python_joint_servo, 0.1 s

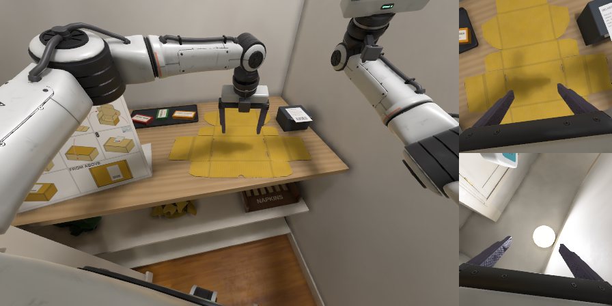R joints 85 7 -54 33 46 97 -14, 537 -160 1435, -40 5 92, 9 -99 10, 128. L joints 104 12 -103 66 95 -82 63, 606 78 959, 21 5 -98, 19 -98 -1, 116. Torso joints 325. Base. Head 13 45. Camera 149 18 1296, 69 16 -71, 22 -98 0
right.servo_j([1.487, 0.117, -0.937, 0.581, 0.796, 1.686, -0.236])
right.gripper.move(0.128)
left.servo_j([1.821, 0.213, -1.798, 1.146, 1.666, -1.425, 1.108])
left.gripper.move(0.116)
torso.move(0.325)
base.move(0.000, 0.000, 0.000)
head.move(0.223, 0.788)

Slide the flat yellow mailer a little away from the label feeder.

right.servo_j([1.487, 0.118, -0.937, 0.583, 0.796, 1.686, -0.237])
left.servo_j([1.781, 0.228, -1.813, 1.098, 1.618, -1.374, 1.075])
